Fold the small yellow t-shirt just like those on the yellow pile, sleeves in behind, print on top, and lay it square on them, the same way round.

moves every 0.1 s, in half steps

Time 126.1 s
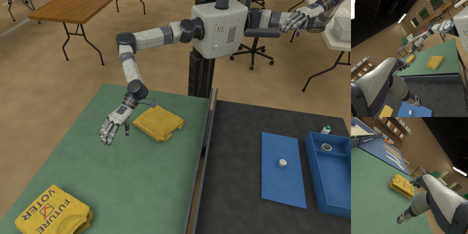C545 R438687403477590462453456423096t515488623i521606624m504606625r487607622l472605602e435642519 L630617503464592485586539534096t515512623i521396625m504393626r488393622l472395602e695635569

R433500545502512500500 B500500524
R433500545500510500500 B500500525
R433500545500510500500 B500500524
R435500545500510500500e485478540 B500500523
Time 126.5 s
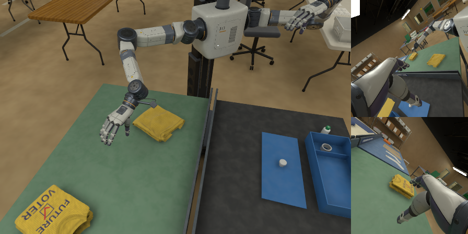C545 R438687403477590463453456423096t515488623i521606624m504606625r487607622l472605602e438637518 L636617508465592483583539540096t515512623i521396625m504393626r488393622l472395602e696635580

R435500543500510500500e485482542 B500500523
R439500541500510500500 B500500522
R439500541500510500500 B500500522
R441500539502510500500 B500500521
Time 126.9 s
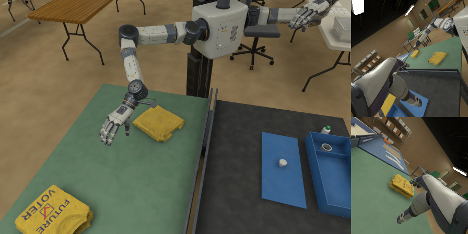C545 R438687403477590462453456423096t515488623i521606624m504606625r487607622l472605602e440633518 L642617514467592480580539546096t515512623i521396625m504393626r488393622l472395602e697635590

R443500537502508500500 B500500520
R445500537500508500500 B500500520
R447500535500508500500 B500500519
R450500533500508500500 B500500517
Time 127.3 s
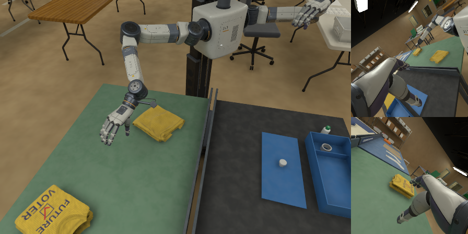C545 R438687403477590463453457423096t515488623i521606624m504606625r487607622l472605602e443629517 L647617520468592478577539551096t515512623i521396625m504393626r488393622l472395602e697635598

R452500531500508500500 B500500516
R456500529500506500500 B500500515
R458500527500506500500 B500500514
R464500525500506500500 B500500513
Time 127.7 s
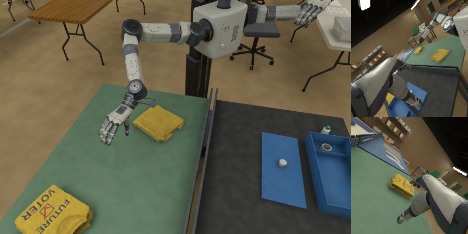C545 R438687404477590463453456423096t515488623i521606624m504606625r487607622l472605602e445626517 L650617524469592477575539554096t515512623i521396625m504393626r488393622l472395602e697635605

R468500520500506500500 B500500512
R470500518 B500500510
R474500516500504500500 B500500509
R478500512500504500500 B500500508
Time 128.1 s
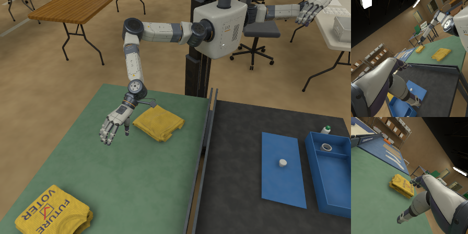C545 R438687403477590463453456423096t515488623i521606624m504606625r487607622l472605602e446624517 L652617526469592476573539556096t515512623i521396625m504393626r488393622l472395602e696635609

R484500510 B500500506
R486500508500502500500 B500500504
R492500506 B500500503
R496500502
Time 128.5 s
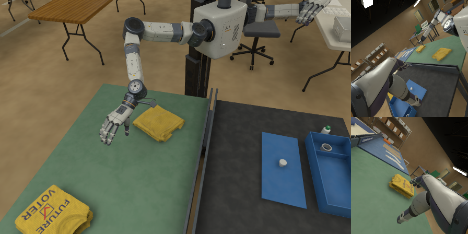C545 R438687403477590463453456423096t515488623i521606624m504606625r487607622l472605602e447623517 L653617528470592476572539557096t515512623i521396625m504393626r488393622l472395602e696635612

R498500500
hold
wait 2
Rt502501500i500501499
Rt527518502i501508496m500506499r500502499
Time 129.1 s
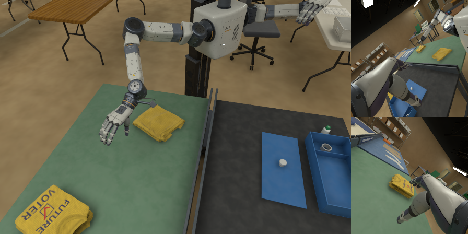C545 R438687403477590463453456423096t516488623i521606624m504606625r487607622l472605602e447623517 L653617528470592476572539557096t515512623i521396625m504393626r488393622l472395602e696635612

Rt553547492i503524487m500519496r499511496l499503498
Rt557576473i505531480m500532489r497525488l496505496
Rt526589455i504527479m501537480r496529483l492512490
Rt491573458i503516485m501527482l490517484
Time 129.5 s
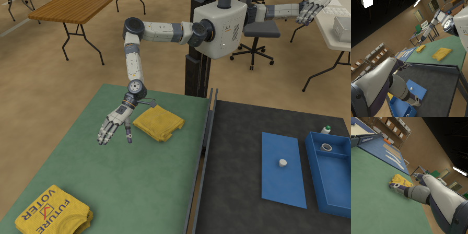C545 R438687403477590463453456423061t580560600i525635606m504638615r485630611l468608600e447623516 L653617528470592476572539557096t515512623i521396625m504393626r488393622l472395602e696635612

Rt478542475i501507492r498510492
Rt482518491i501505494m500506494r499508492l495508491
Rt490506498l498503496
Rl499502497
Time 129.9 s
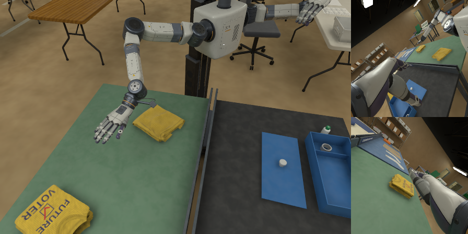C545 R438687403477590463453456423029t559602575i526641600m505653603r483642601l461620589e447623516 L653617528470592476572539557096t515512623i521396625m504393626r488393622l472395602e696635612

hold
hold
Rt501500500
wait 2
Rt497501500
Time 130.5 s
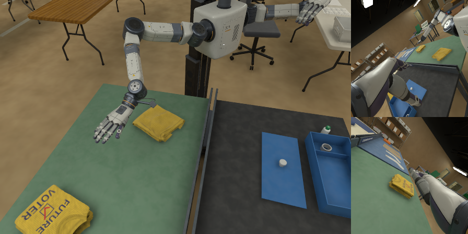C545 R438687403477590463453456423029t557603575i527642599m504654602r483644598l461620589e447623517 L653617528470592476572539557096t515512623i521396625m504393626r488393622l472395602e696635612

hold
hold
Rt501500500
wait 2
Rt501500500
hold
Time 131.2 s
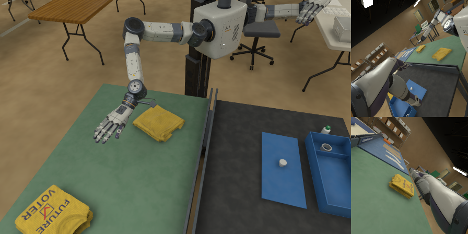C545 R438687403477590463453456423029t556604575i527643598m504654602r483644598l461620589e447623517 L653617528470592476572539557096t515512623i521396625m504393626r488393622l472395602e696635612

hold
hold
Rt498501500
hold
hold
Rt501500500
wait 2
Rt499500500
Rt498501500
hold
Rt500501500
Rt499500500
Rt501500500
Rt499500500
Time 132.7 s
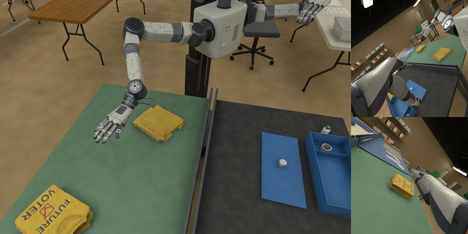C545 R438687403477590463453456423029t556604574i527643598m504654602r483644598l461620589e447623517 L653617528470592476572539557096t515512623i521396625m504393626r488393622l472395602e696635612

Rt501500500i500502498
Rt499500500
Ri500502497
Rt499500500
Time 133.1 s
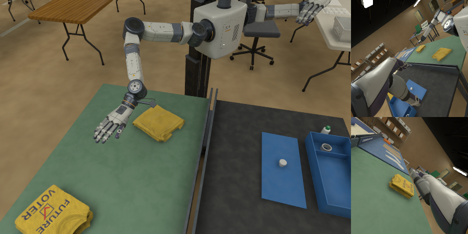C545 R438687403477590463453456423030t556604574i527644596m504654602r483644598l461620589e447623517 L653617528470592476572539557096t515512623i521396625m504393626r488393622l472395602e696635612

Ri500499500
Ri500499501
hold
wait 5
L500502500
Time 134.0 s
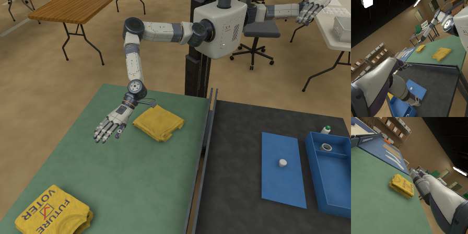C545 R438687403477590463453456423030t555604574i527644596m504654602r483644598l461621588e447623517 L653617528470592476572539557096t515512623i521396625m504393626r488393622l472395602e696635612

L500504500
R500498500e500504502 L500508500e500508500
Re500508504 L500512500e500514500
Re500512506 L500516500e500518498
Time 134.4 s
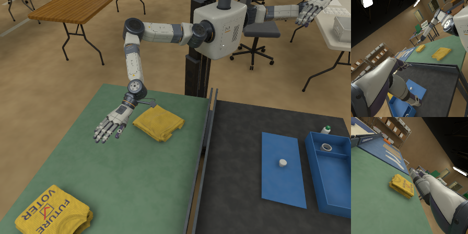C545 R438687403477590463453456423030t555604574i527644596m504654602r483644598l461621588e447624517 L653619528470592476572539557096t515512623i521396625m504393626r488393622l472395602e696637612

Rl499502497e500514506 L500520500e500520500
Re500514506 L500524500e500524500
Re500516508 L500528500e500528500
Re502520508 L500530500e500532500
